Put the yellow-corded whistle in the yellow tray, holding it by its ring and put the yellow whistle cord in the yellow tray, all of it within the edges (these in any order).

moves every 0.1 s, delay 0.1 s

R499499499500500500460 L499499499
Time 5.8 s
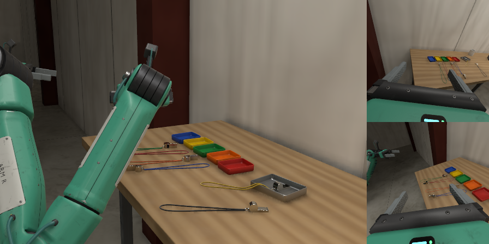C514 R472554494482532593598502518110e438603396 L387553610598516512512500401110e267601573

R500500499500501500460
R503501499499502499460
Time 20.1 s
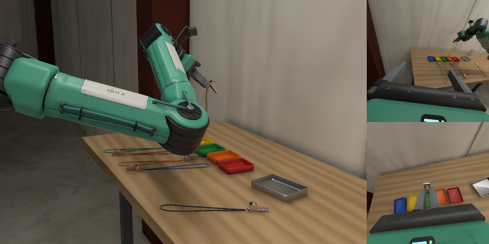C514 R520554561570566529539500408011e499562465 L387553610598516512512500401110e267601573

hold
hold
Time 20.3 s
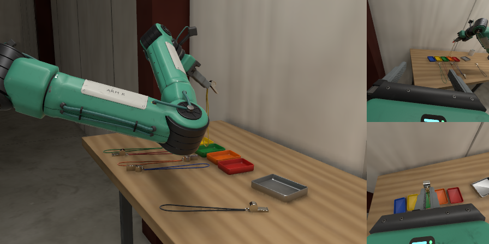C514 R520554561570566529539500408011e499562465 L387553610598516512512500401110e267601573

hold
hold
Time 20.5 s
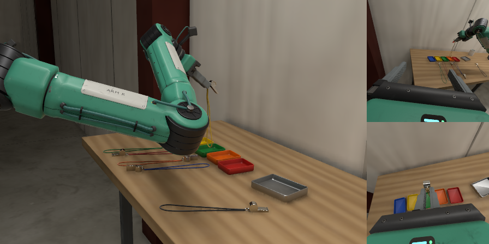C514 R520554561570566529539500408011e499562465 L387553610598516512512500401110e267601573

hold
hold
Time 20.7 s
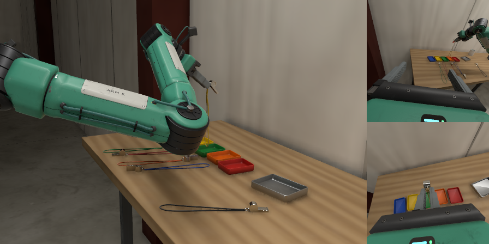C514 R520554561570566529539500408011e499562465 L387553610598516512512500401110e267601573

hold
hold
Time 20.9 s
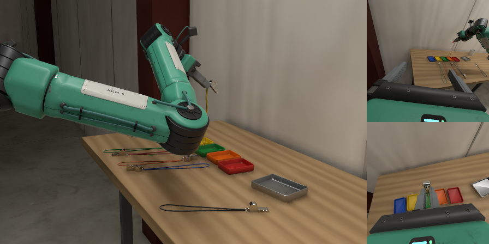C514 R520554561570566529539500408011e499562465 L387553610598516512512500401110e267601573

hold
hold
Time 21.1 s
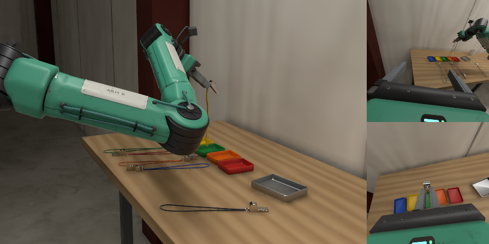C514 R520554561570566529539500408011e499562465 L387553610598516512512500401110e267601573

hold
hold
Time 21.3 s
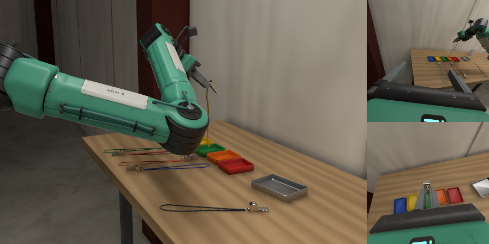C514 R520554561570566529539500408011e499562465 L387553610598516512512500401110e267601573

hold
hold
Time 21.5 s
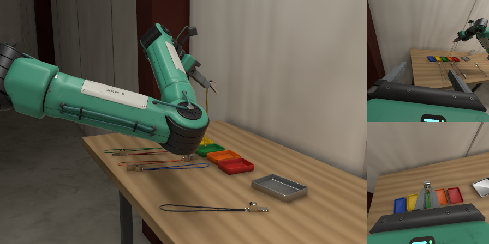C514 R520554561570566529539500408011e499562465 L387553610598516512512500401110e267601573

hold
hold
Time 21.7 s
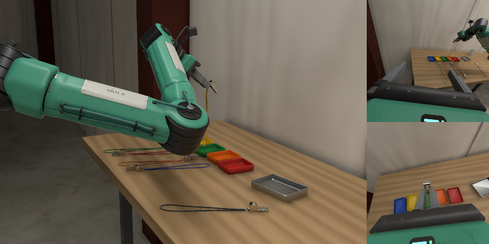C514 R520554561570566529539500408011e499562465 L387553610598516512512500401110e267601573

hold
hold
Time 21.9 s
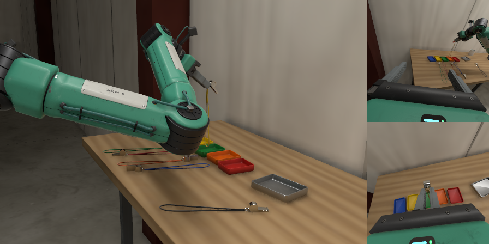C514 R520554561570566529539500408011e499562465 L387553610598516512512500401110e267601573

hold
R499498508e500497509
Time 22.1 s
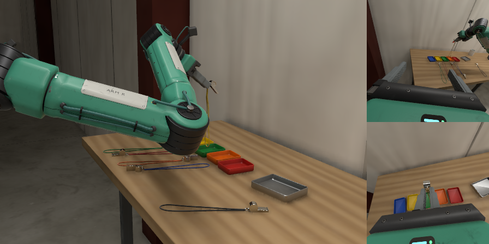C514 R520554561570566529539500408011e499562465 L387553610598516512512500401110e267601573

R499499518500500501500e500493518
R499499530e500488527
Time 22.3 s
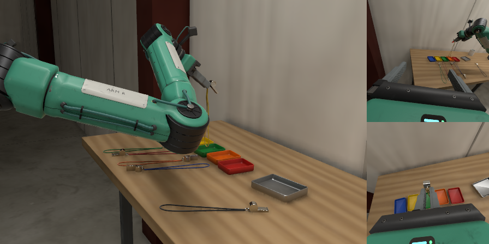C514 R520554564570566529539500408011e499562466 L387553610598516512512500401110e267601573

R499499538499500502500e499486533
R499498541e497486536
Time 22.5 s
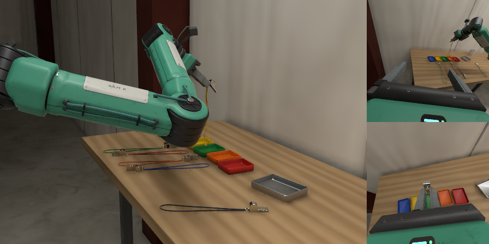C514 R520554573568567528538500408011e499558475 L387553610598516512512500401110e267601573

R499499539500499501500e496486533
R499500537500499501500e496483530
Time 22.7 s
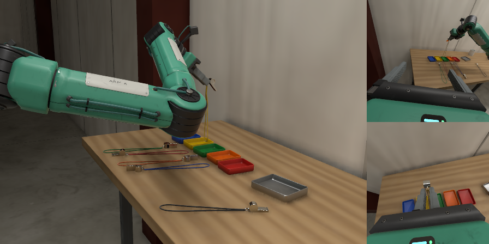C514 R520554579568568528538500408011e499556479 L387553610598516512512500401110e267601573

R500501534500499502500e494487530
R500503526e494494523
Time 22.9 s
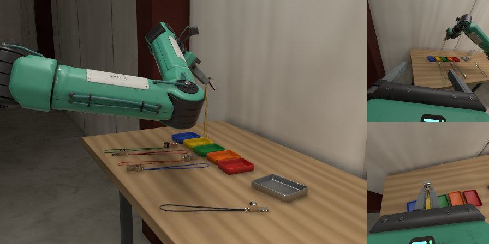C514 R520554587567569528539499408011e498553485 L387553610598516512512500401110e267601573

R499507517e494502517
R498511508e496507508
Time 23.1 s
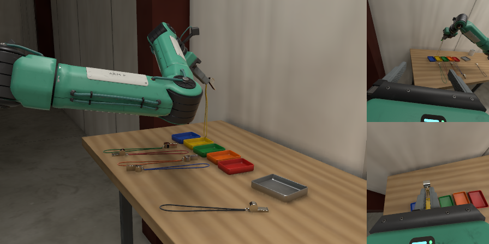C514 R521556592566569528539500408011e497551490 L387553610598516512512500401110e267601573

R498515501e498507502
R499516499
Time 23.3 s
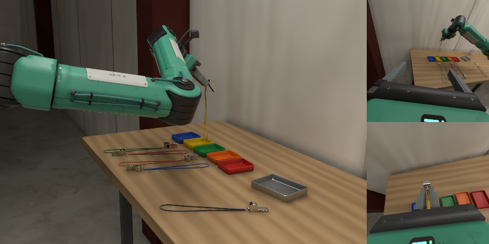C514 R520560594566569528539500408011e496553491 L387553610598516512512500401110e267601573

R497514498
R486514492
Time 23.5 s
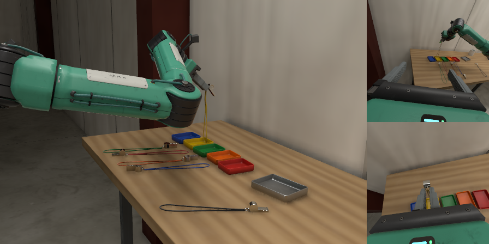C514 R520562594566569529539500408011e496554490 L387553610598516512512500401110e267601573

R475512487
R473511487499500501500
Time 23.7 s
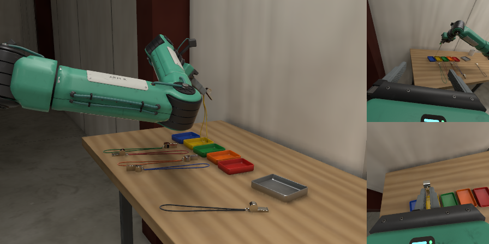C514 R517565592566569529539500408011e497555489 L387553610598516512512500401110e266601573

R478512492
R490514499
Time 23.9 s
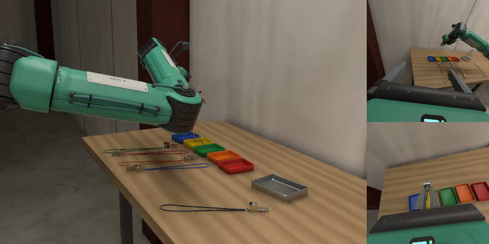C514 R511568589566570528539500408011e497557487 L387553610598516512512500401110e266601573

R502516505500500501500
R512519508
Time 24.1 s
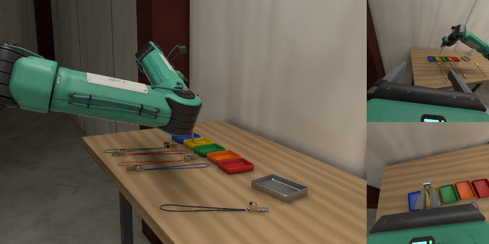C514 R510571590566570528539500408011e496558487 L387553610598516512512500401110e267601573

R516522509
R516524508500500500500
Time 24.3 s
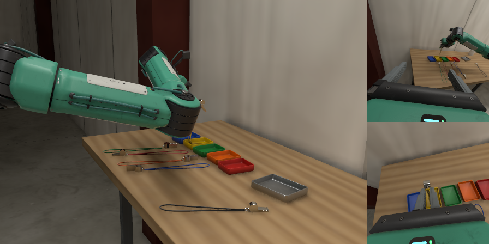C514 R515577593565571528539500408011e496560488 L387553610598516512512500401110e267601573

R514523507
R509523504
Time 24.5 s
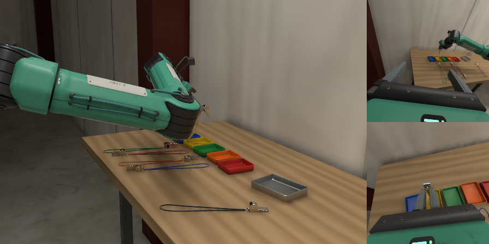C514 R518582594565571528539500408011e495562488 L387553610598516512512500401110e267601573

R503524500
R498524497500500501500
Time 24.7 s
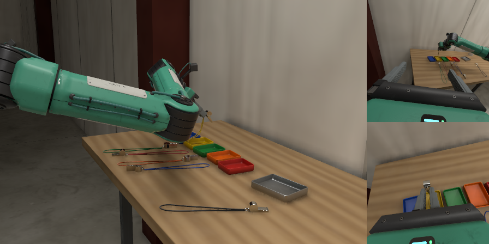C514 R519587595565571528539500408011e495563487 L387553610598516512512500401110e267601573

R494524495
R490524494
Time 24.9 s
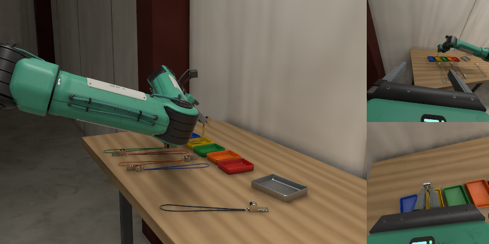C514 R519592594564572527539500408011e495564487 L387553610598516512512500401110e267601573

R488523493499500501500
R489520494498500504500
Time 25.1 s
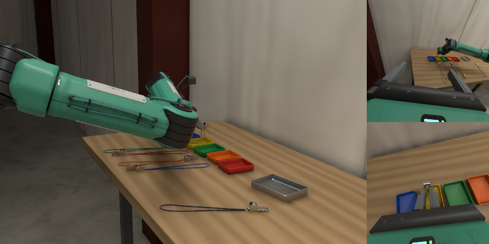C514 R517597593564572527539500408011e494566486 L387553610598516512512500401110e267601573

R491517496497500508500
R489513496495500512500
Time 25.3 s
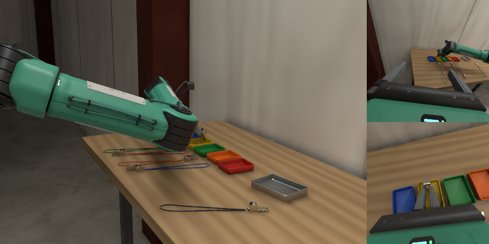C514 R514602592560576526539500408011e494568485 L387553610598516512512500401110e267601573

R486512494493500516500
R488511494492500518500
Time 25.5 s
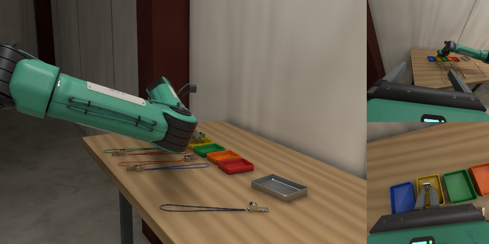C514 R511605591551583522539500408011e493569486 L387553610598516512512500401110e267601573

R492510495492500518500
R495508497492500518500
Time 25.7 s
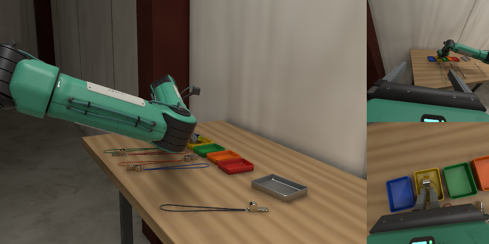C514 R510607590542589518539500408011e493569487 L387553610598516512512500401110e267601573

R497505498492500518500
R498504499492500518500
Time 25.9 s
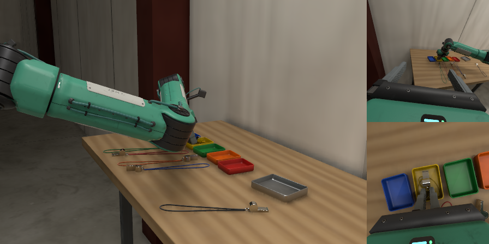C514 R509609590527596512540500408011e492569490 L387553610598516512512500401110e267601573

R499503499493501517500
R498501499495501511500
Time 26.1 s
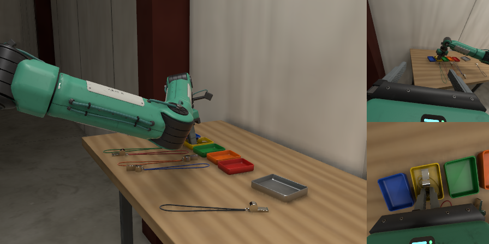C514 R509610590517598508540500408011e492568492 L387553610598516512512500401110e267601573

hold
hold
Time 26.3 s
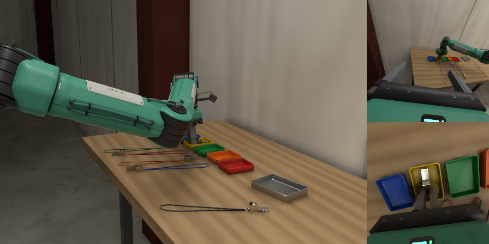C514 R509610590511599505539500408011e491568495 L387553610598516512512500401110e267601573

hold
hold
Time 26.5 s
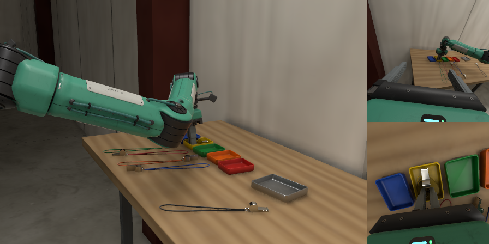C514 R509610590511599505539500408011e491568495 L387553610598516512512500401110e267601573

hold
hold
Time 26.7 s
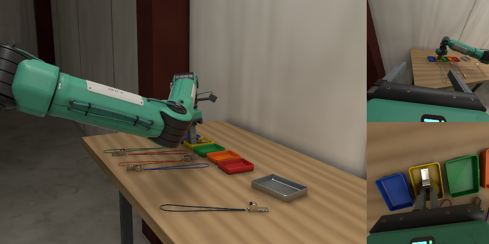C514 R509610590511599505539500408011e491568495 L387553610598516512512500401110e267601573

R500500499
hold
hold
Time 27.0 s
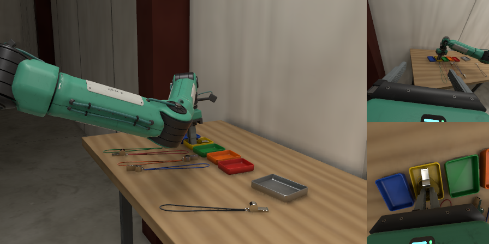C514 R509610590511599505539500408011e491568495 L387553610598516512512500401110e267601573

hold
R499500499500500500510
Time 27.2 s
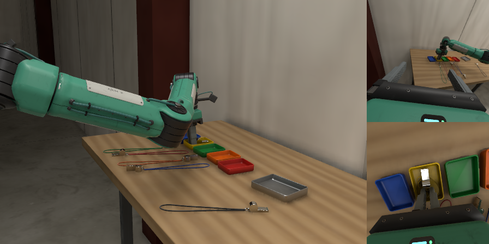C514 R509610590511599505539500408011e491568495 L387553610598516512512500401110e267601573

R499500499500500500508
R499499500
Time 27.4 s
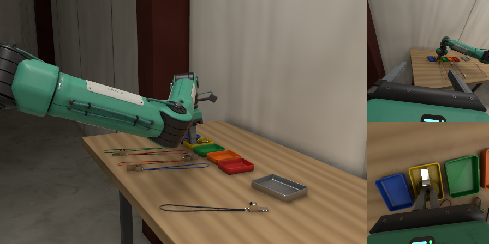C514 R509610590511599505539500408020e491568495 L387553610598516512512500401110e267601573

R499495500501500499500
R499492499501500497500
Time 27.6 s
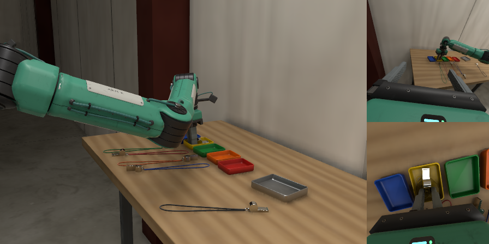C514 R509610590511599505539500408019e491568495 L387553610598516512512500401110e267601573

R498485499502500495500
R497478499504500492540
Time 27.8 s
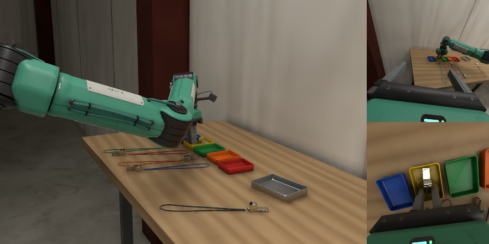C514 R509609590513599505539500408019e491568494 L387553610598516512512500401110e267601573

R496473498505500489540
R493471497506500487540
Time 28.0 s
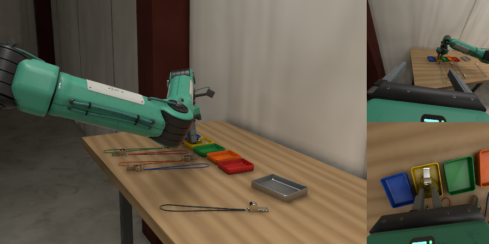C514 R509604589520598509539500408029e493566492 L387553610598516512512500401110e267601573

R489471496506499485540
R486471494507499484540
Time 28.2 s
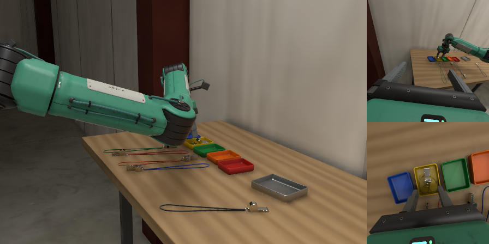C514 R507598589529595513539500408069e494565489 L387553610598516512512500401110e267601573

R484471494507500483531
R483472493508500483500
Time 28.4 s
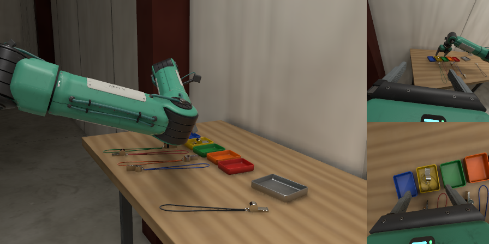C514 R505594588538591516540500408099e494564488 L387553610598516512512500401110e267601573

R483473493508500483500
R483473492507500483500e504492496
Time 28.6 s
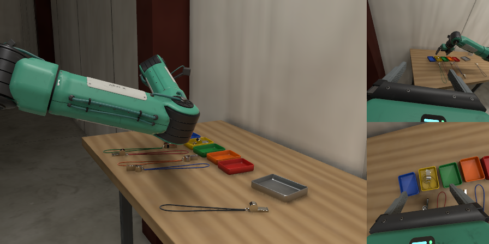C514 R502588587549585521539500408110e495563486 L387553610598516512512500401110e267601573

R483474493507500484500e504486500
R484475493507500485500e505482500
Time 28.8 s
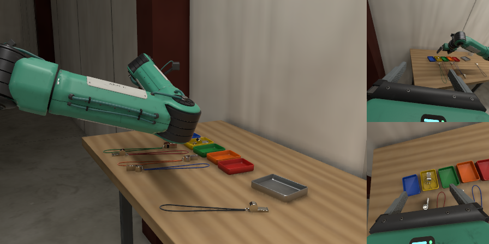C514 R497581585561574527539500408110e497560485 L387553610598516512512500401110e267601573

R488481494505500488500e503486502
R491486496503500492500e502490503
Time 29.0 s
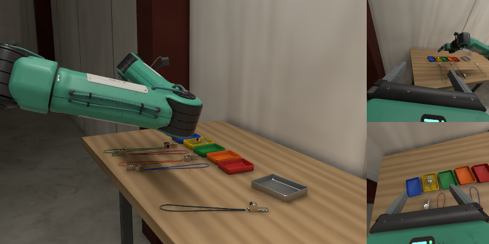C514 R495577583569566530539501408110e498556484 L387553610598516512512500401110e267601573

R495492498501500496500e501494503
hold
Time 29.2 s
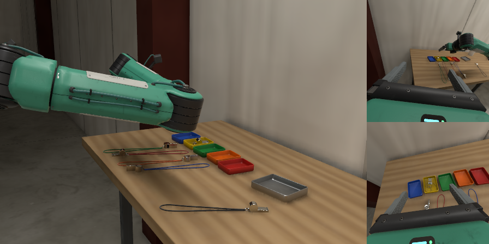C514 R493574583572562531539500408110e498555485 L387553610598516512512500401110e267601573

hold
hold
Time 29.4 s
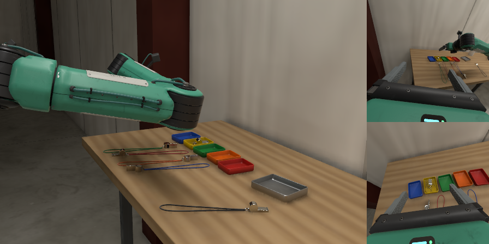C514 R493574583572562531539500408110e498555485 L387553610598516512512500401110e267601573

hold
hold
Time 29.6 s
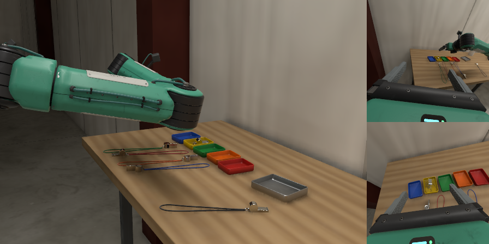C514 R493574583572562531539500408110e498555485 L387553610598516512512500401110e267601573

hold
hold
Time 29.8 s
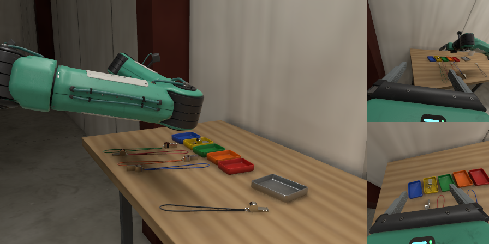C514 R493574583572562531539500408110e498555485 L387553610598516512512500401110e267601573

hold
hold
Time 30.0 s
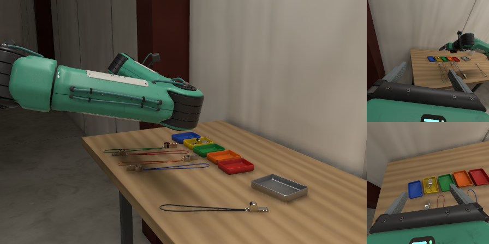C514 R493574583572562531539500408110e498555485 L387553610598516512512500401110e267601573

done
